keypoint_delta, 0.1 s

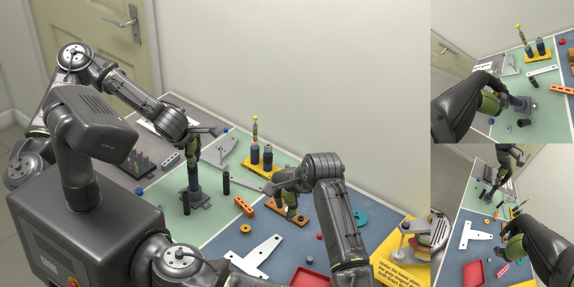R 123 920 907, 0 100 0, -39 0 92, 15, tips 15 25 125, 15 68 126, 6 43 74, -10 40 66, -21 39 60. L -96 980 1157, 1 100 -1, -18 -1 -98, 11, tips 17 -33 124, 25 -58 126, 5 -61 126, -10 -43 56, -22 -42 51. Base. Camera 1926, -2 62 78, 100 3 0

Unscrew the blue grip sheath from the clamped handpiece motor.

R499500500503499496499499504t500501500i500500500m500500499l500500500 L498499500510500511487500487t500479492i496514495m500516492r500500500l500500500 B500500500
